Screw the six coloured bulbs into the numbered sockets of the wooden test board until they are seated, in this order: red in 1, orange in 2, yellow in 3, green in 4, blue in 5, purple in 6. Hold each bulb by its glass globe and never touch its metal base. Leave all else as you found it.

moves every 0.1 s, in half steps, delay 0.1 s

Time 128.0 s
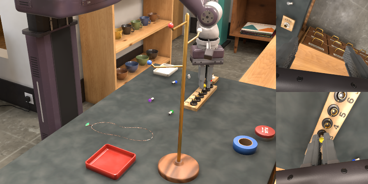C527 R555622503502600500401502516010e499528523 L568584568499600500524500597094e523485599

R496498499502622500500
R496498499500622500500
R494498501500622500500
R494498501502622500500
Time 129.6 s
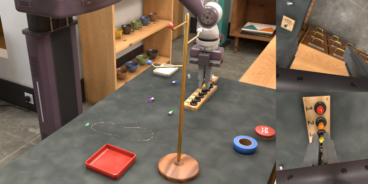C527 R555623502502600499582498443010e499528524 L568584568499600500524500597094e523485599

R496498503502622500500
R496498503502622500500
R498498502502622498500
R498498502502594498505
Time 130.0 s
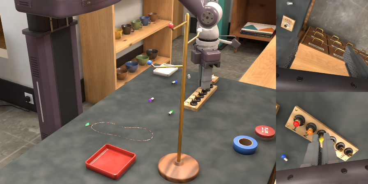C527 R555623503501600499518499402010e499529524 L568584568499600500524500597094e523485599

R498498502500548500500
hold
hold
R498494500500472500500
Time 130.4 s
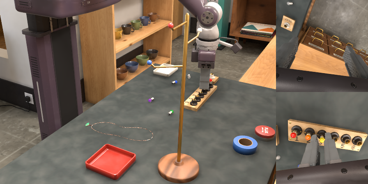C527 R555623503501600499486499401015e499529524 L568584568499600500524500597094e523485599

R496488501500426500500
R496486501500392500500
R498488500498378500500
R498494500498378500500
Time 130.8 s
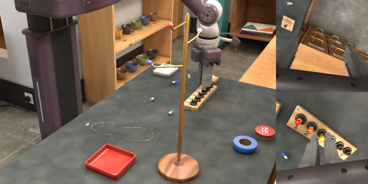C527 R555621503501600499552499415015e499527524 L568584568499600500524500597094e523485599

R498496502498378500500
R496498503500378502500
R496498501500380502500
R498498500498378500500
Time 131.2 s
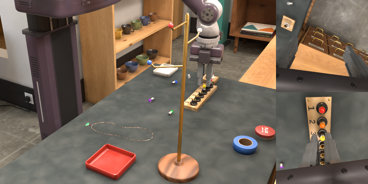C527 R555621503501600500597499476015e499527524 L568584568499600500524500597094e523485599

R498498500498378500500
R498498502498378500500
R498496500498378500500
R498496500498378500500
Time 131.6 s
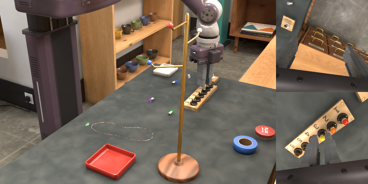C527 R555621503502600499571499570015e499526524 L568584568499600500524500597094e523485599

R496498501498378502500
R496498501498378502500
R498498502498378500500
R498498502498380500500
